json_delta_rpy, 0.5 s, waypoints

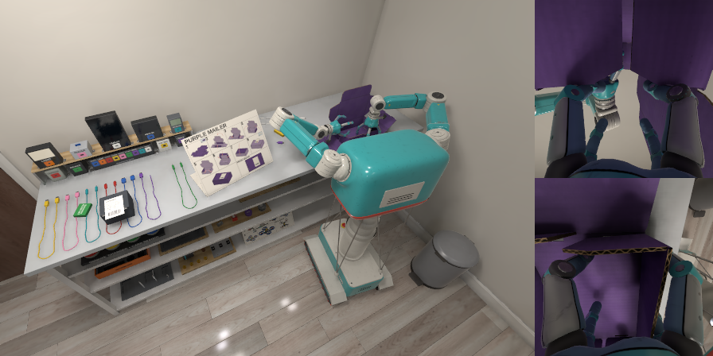R 420 -196 26, -3 0 -100, -79 62 2, 100, tips 0 -58 123, 55 0 123, 0 55 123, -60 0 123. L 450 -49 108, 20 -97 -11, 66 22 -72, 73, tips 0 43 123, 41 0 123, 0 -44 123, -44 0 123. Base. Camera -615 736 973, 66 -19 -73, -28 -96 0

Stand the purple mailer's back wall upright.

{"right": {"position": {"x": 1.8, "y": -0.7, "z": 64.5}, "rotation": {"roll": -0.5, "pitch": 0.6, "yaw": 0.5}, "grip": 0.77, "thumb": {"thumb_x": 0.0, "thumb_y": 2.3, "thumb_z": 0.0}, "index": {"index_x": 0.6, "index_y": 0.0, "index_z": -0.5}, "middle": {"middle_x": 0.0, "middle_y": -0.4, "middle_z": 0.2}, "ring": {"ring_x": 4.5, "ring_y": 0.0, "ring_z": -0.3}}, "left": {"position": {"x": 0.0, "y": 0.6, "z": -11.4}, "rotation": {"roll": 0.0, "pitch": 0.4, "yaw": 0.1}, "grip": 0.62, "thumb": {"thumb_x": 0.0, "thumb_y": 4.2, "thumb_z": 0.0}, "index": {"index_x": 15.4, "index_y": 0.0, "index_z": -1.8}, "middle": {"middle_x": 0.0, "middle_y": -0.3, "middle_z": 0.0}, "ring": {"ring_x": -0.6, "ring_y": 0.0, "ring_z": 0.4}}}
